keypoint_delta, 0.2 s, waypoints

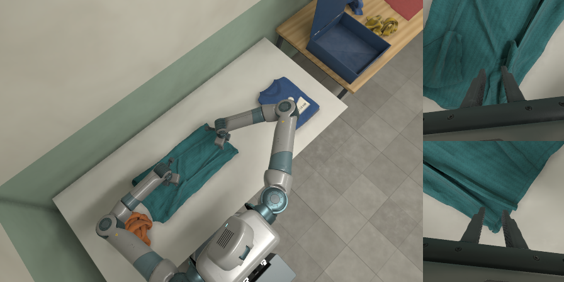R 61 1534 542, 6 100 -5, 37 2 93, 37. L -235 1533 303, 6 100 -3, 98 -6 -19, 34. Base. Camera 2425, -1 94 35, 100 1 0

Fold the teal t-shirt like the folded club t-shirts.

R447495498506502503481501510 L464497493495501525494498487 B500500500
